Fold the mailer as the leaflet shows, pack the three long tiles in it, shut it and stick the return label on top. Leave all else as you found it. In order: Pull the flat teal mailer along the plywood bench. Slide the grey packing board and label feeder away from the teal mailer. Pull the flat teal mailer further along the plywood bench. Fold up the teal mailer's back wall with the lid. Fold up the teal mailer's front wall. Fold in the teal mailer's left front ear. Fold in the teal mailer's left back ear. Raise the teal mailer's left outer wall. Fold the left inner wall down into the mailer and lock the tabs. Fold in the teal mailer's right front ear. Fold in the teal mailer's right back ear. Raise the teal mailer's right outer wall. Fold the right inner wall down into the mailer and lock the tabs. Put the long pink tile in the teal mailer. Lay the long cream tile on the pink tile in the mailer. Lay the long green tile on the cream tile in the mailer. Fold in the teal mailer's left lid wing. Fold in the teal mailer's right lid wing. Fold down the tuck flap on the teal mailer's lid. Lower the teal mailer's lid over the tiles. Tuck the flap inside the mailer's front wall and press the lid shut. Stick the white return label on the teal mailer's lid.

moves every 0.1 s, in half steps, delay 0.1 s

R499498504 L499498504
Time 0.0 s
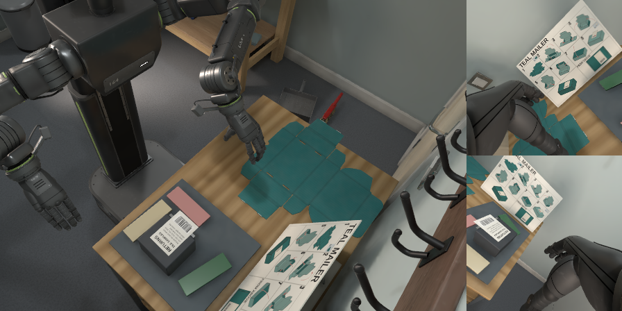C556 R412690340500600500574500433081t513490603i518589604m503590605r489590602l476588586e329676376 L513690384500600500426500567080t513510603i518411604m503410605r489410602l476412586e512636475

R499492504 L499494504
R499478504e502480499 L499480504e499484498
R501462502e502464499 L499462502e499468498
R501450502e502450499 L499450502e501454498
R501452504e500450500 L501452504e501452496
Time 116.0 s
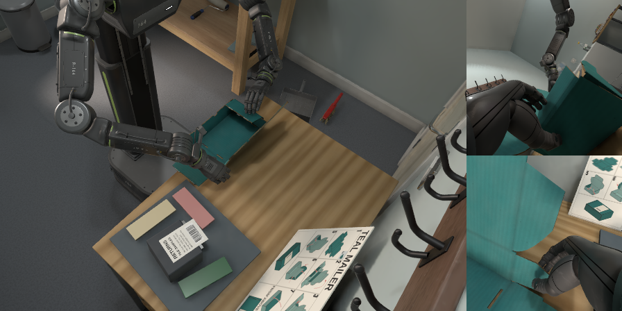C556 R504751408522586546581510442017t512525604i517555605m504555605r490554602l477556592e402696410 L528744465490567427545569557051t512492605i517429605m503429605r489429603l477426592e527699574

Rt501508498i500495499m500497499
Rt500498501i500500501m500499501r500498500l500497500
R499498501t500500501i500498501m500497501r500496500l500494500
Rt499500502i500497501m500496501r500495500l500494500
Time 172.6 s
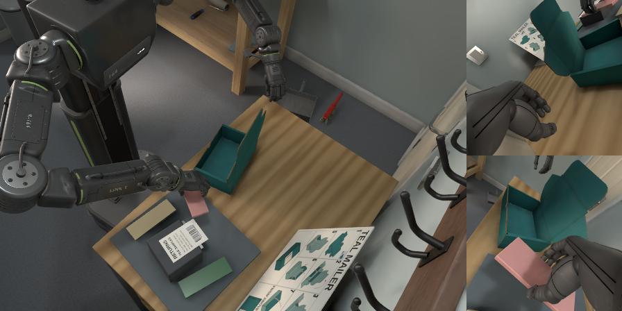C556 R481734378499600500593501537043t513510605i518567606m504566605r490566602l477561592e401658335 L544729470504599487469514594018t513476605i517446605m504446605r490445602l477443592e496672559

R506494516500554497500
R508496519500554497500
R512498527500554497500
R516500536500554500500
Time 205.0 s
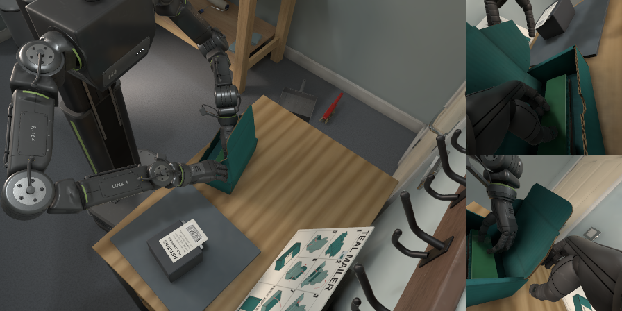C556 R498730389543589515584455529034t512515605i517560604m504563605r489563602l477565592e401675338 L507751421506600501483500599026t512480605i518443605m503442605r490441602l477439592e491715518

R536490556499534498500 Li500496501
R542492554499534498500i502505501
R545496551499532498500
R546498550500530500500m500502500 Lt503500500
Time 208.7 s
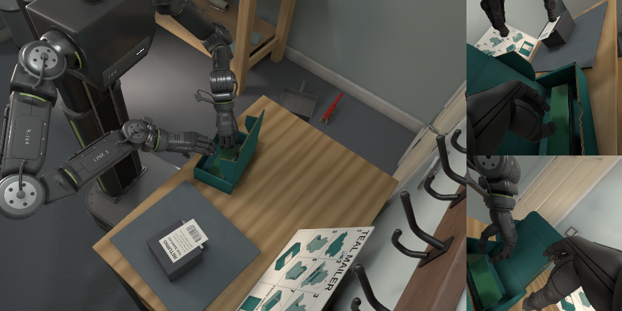C556 R487714402551586502586449505081t512493604i518587605m503587606r489587603l477584588e398681340 L503737428506600500484501599021t513477604i518443605m503444605r490443602l477441592e495709524

R590492581499546483500 L522470590495512504500t500501500m500499500
R601488582499544483500m500501500l500501499e639620619 L530480597495514504500
R603474576499540483500e599644655 L533482597493514504500
R591446547500532487500e561628649 L533484597493514504500
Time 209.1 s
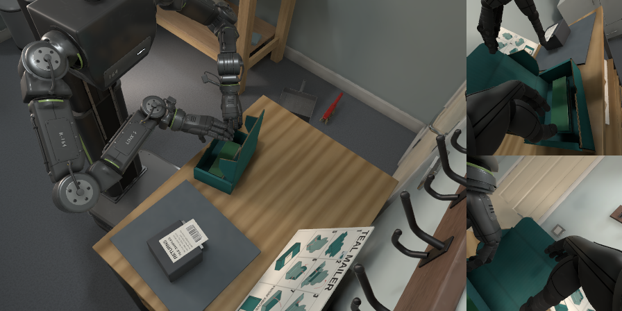C556 R502711413558581489580441486081t513490603i518589604m503590605r489590602l477586587e419699356 L507733442503600497491504600022t513478604i518444605m503443605r490443602l477441592e497698540

R580424515e540598630 L536486594493514504500
R586432479499512496500e526564601 L542490589494516505500
R601460456e524542579 L553496578496518508500
R612498444e525520552 L570508554497520513500
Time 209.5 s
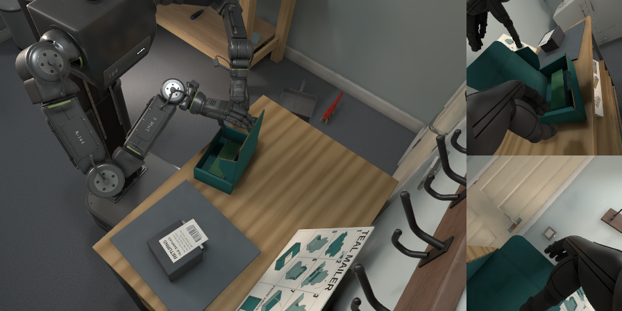C556 R516701414559579484576439479081t513490603i518589604m503590605r489590602l477585587e425711374 L514731456500600493500507600022t513478604i518444605m503443605r490443602l477441592e496683554

R609528444 L583518528500522516500
R568546463498500494500 L589526502502524519500
R520554486497500490500 L589532486504526520500
R474552509496498485500 L587534477504528520500
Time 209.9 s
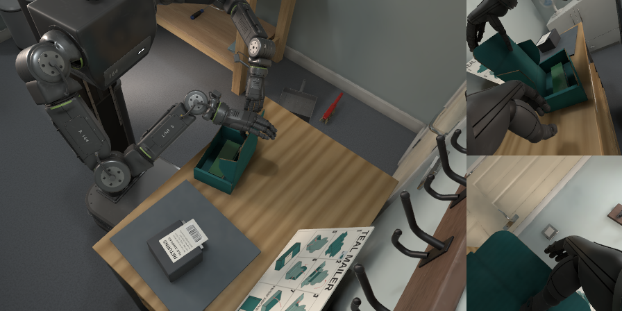C556 R529706407560578483575437479081t513490603i518589604m503590605r489590602l477586587e426713378 L527735459490599494511507599022t513478604i518444605m503443605r490443602l477441592e499686548

R450546521496500485500 L585534474504528520500e552546387
R443540526495500478500 L585536471504528520500e562524377
R448538525491500471500 L583536466505528519500e567502367
R460538520491500464500 L566536451504524517500e563490368
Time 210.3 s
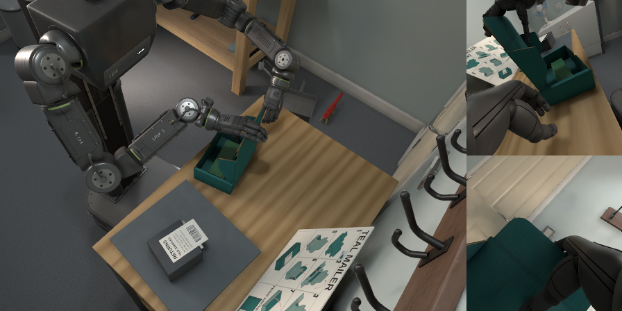C556 R521712411568570481568429481081t513490603i518590604m503590605r489590602l477588586e417719380 L540741455478597498525507597022t513478604i518444605m503443605r490443602l477441592e508692530

R473542514489500458500l499501500 L542534434506520513500e552484374
R488546507489500455500i500498501 L512532420504512507500e538484399
R501554502490498454500l499497502 L487528412e526486424
R513562497490498454500i500494502l499497502 L472526409e512494446
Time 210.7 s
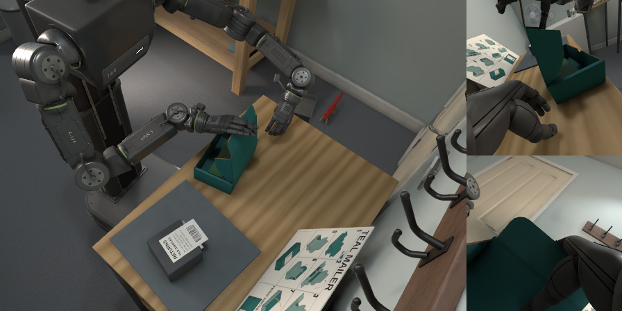C556 R518715413582552476550414486081t513489603i518593603m503590605r489590602l476591584e408723384 L544746445471596502533508594022t513478604i518444605m503443605r490443602l477441592e515690513

R519554495489496452500l499497502 L464524408
R513546497489496455500i500496501l499496502 L456520412
R509540498490496459500 L449518413
R506528498493498472500i499500500l500496502 L445516414
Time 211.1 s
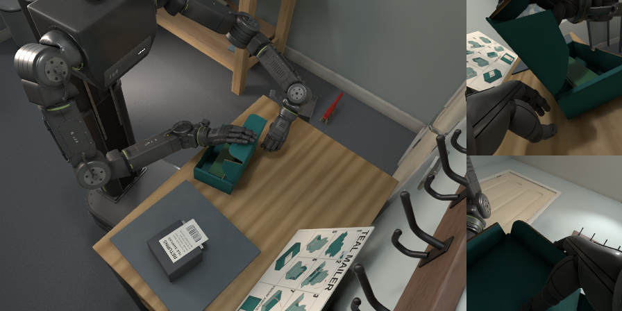C556 R521722412592529474528404492081t513490603i518587605m503590605r489590602l476587586e409724386 L538750431472596503533507594022t513478604i518444605m503443605r490443602l477441592e515691505

R506518498496498483500i500502500l500498501 L447514419
Rl500498501 L456508443
Rl500499501 L467504470
L478500489
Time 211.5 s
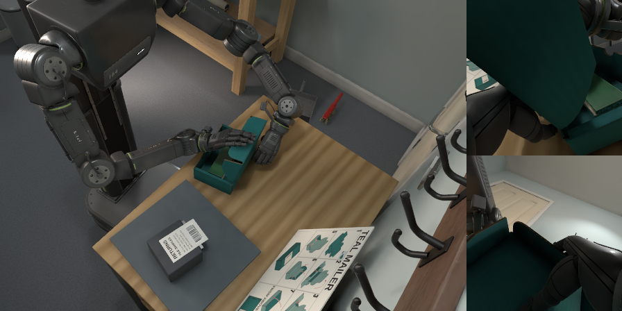C556 R521724412594522474521402494081t513490603i518589604m503590605r489590602l476586586e411723386 L531752421472596503533507594022t513478604i518444605m503443605r490443602l477441592e514693500

Rl501499501
Rl501498501
R499496498501500502500l501499500
R485476504505500512500
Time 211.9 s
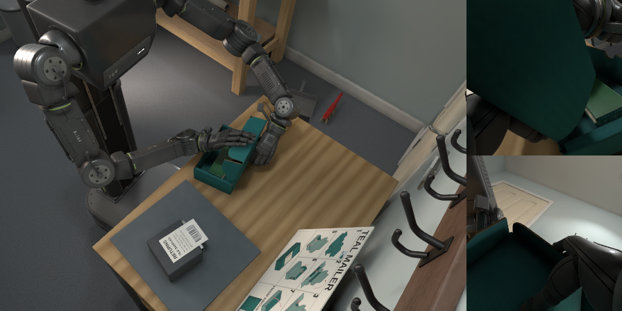C556 R521724412594522474521402494081t513490603i518589604m503590605r489590602l477585587e411723386 L530752420472596502533507594022t513478604i518444605m503443605r490443602l477441592e513693500

R470454511507500521500l500501499
R457442517509500529500
R450440521508500532500e451510507
R448444522509500534500
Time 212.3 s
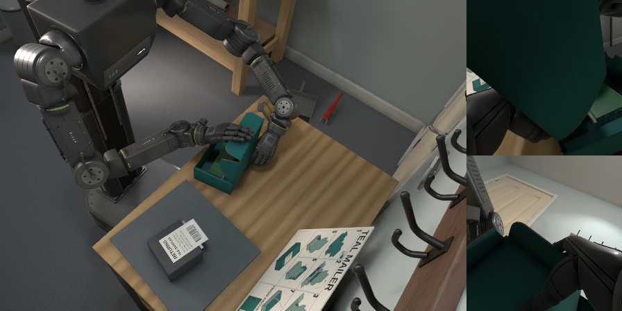C556 R516717414590536475534407490081t513490603i518589604m503590605r489590602l477586586e404725387 L530752421472596502533507594022t513478604i518444605m503443605r490443602l477441592e513693500

R450448521508498532500l500501500
R461464516506498523500
Rl500501500
hold
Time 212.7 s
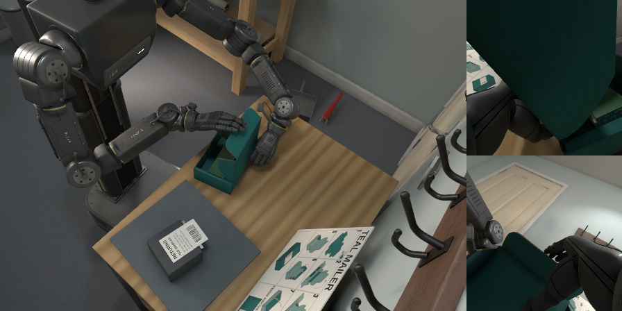C556 R510711417584549477547413487081t513490603i518589604m503590605r489590602l477588586e400725388 L530752421472596502533507594022t513478604i518444605m503443605r490443602l477441592e513693500

R496496501
hold
R497498500500500500500
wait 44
R508502494500492513500
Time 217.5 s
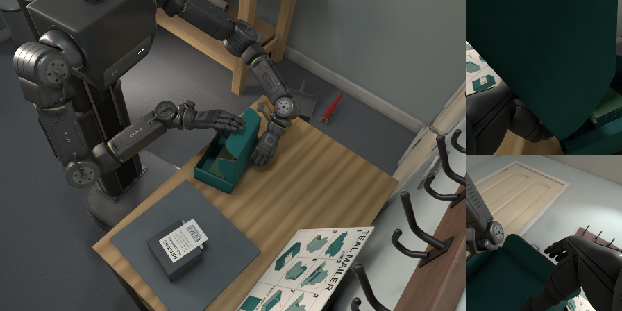C556 R510711417584550477548413487081t513490603i518589604m503590605r489590602l477588586e400725388 L530752421472596502533507594022t513478604i518444605m503443605r490443602l477441592e513693500

R517502489503482526500
R524504483505474537500
R526504481506470542500
R526506481504470543500
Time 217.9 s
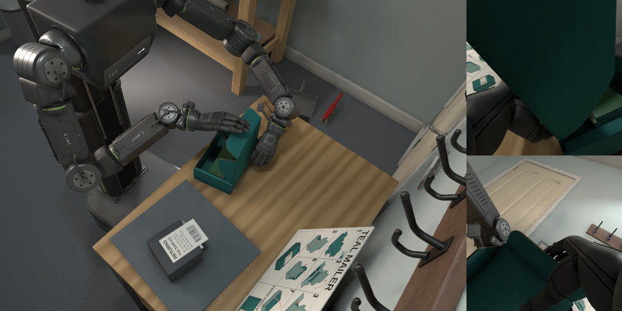C556 R513713415577563487562422491081t513490603i518589604m503590605r489590602l477588586e405722380 L530752421472596502533507594022t513478604i518444605m503443605r490443602l477441592e513693500

R524506483506472545500
R520510486504474546500e560436422
R515514487505478547500e561434432
R509522492504484549500
